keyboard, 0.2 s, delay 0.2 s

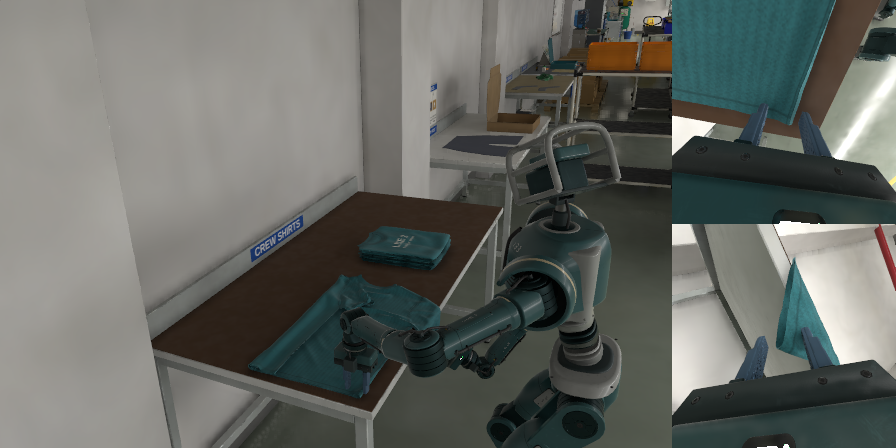R 288 1105 1678, -83 -55 4, 55 -83 -2, 48. L 11 1001 1309, 0 100 0, 89 0 -45, 44. Base. Camera 1829, -2 37 93, 100 5 0

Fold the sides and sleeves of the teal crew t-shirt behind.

-
